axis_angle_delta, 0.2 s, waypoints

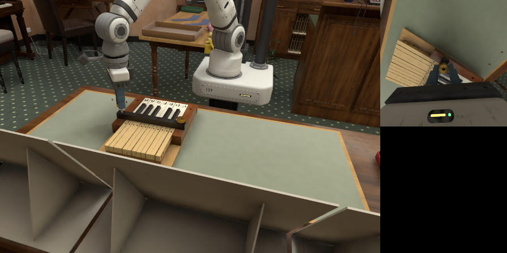R 559 -255 117, 0 0 -100, -79 -62 0, 25. Base. Camera 1230 125 529, -81 -19 -55, -25 97 4

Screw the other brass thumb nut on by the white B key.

position: -0.1 0.0 0.0; gripper: 0.0
